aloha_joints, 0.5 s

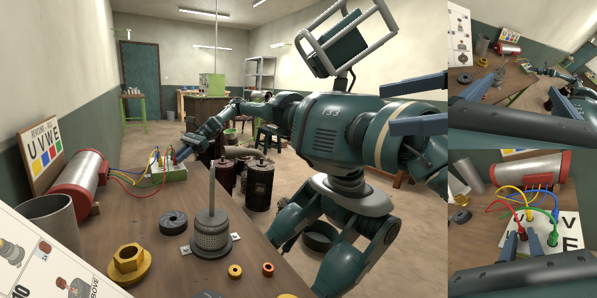R joints 83 83 -95 129 -143 31 53, 492 -259 68, 80 34 -49, 39 -92 0, 22. L joints 10 61 57 127 -54 87 13, 291 304 322, 55 -79 -27, -72 -62 33, 110. Torso joints 253. Base. Camera 630 485 348, -38 -87 -31, -92 39 3
[0.174, 1.058, 0.986, 2.213, -0.934, 1.514, 0.229, 1.00, 1.447, 1.440, -1.661, 2.252, -2.500, 0.533, 0.928, 0.20, 0.253, 0.000, 0.000, 0.000]

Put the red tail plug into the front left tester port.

[0.174, 1.058, 0.986, 2.213, -0.934, 1.514, 0.228, 1.00, 1.626, 1.531, -1.555, 2.324, -1.918, 0.858, 0.536, 0.45, 0.253, 0.000, 0.000, 0.000]
